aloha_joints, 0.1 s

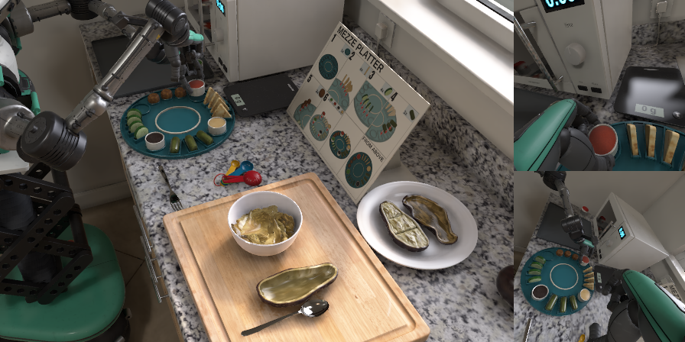R joints 130 68 -86 82 123 -95 -34, 472 -330 290, 0 0 -100, 50 87 0, 29, tips 16 16 107, 16 78 108, 6 43 75, -10 41 66, -21 39 59. L joints 100 17 -91 94 47 -87 126, 585 -44 55, 26 -33 -91, -78 -62 0, 31, tips 15 -15 125, 15 -76 126, 7 -45 62, -10 -42 56, -22 -42 51. Torso joints 220. Base. Camera 211 -1401 973, 29 68 -67, 92 -39 0
[1.744, 0.301, -1.581, 1.649, 0.829, -1.523, 2.191, 0.32, 0.015, -0.015, 0.125, 0.015, -0.076, 0.126, 0.007, -0.045, 0.062, -0.010, -0.042, 0.056, -0.022, -0.042, 0.051, 2.274, 1.186, -1.494, 1.439, 2.139, -1.665, -0.592, 0.31, 0.016, 0.016, 0.107, 0.016, 0.078, 0.108, 0.006, 0.043, 0.075, -0.010, 0.041, 0.066, -0.021, 0.039, 0.059, 0.220, 0.000, 0.000, 0.000]

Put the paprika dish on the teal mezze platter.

[1.731, 0.300, -1.598, 1.659, 0.787, -1.518, 2.225, 0.16, 0.016, -0.031, 0.123, 0.017, -0.060, 0.123, 0.007, -0.044, 0.063, -0.011, -0.043, 0.056, -0.022, -0.042, 0.051, 2.274, 1.187, -1.494, 1.439, 2.139, -1.665, -0.592, 0.30, 0.015, 0.017, 0.107, 0.016, 0.078, 0.108, 0.006, 0.043, 0.074, -0.010, 0.041, 0.065, -0.021, 0.039, 0.059, 0.220, 0.000, 0.000, 0.000]
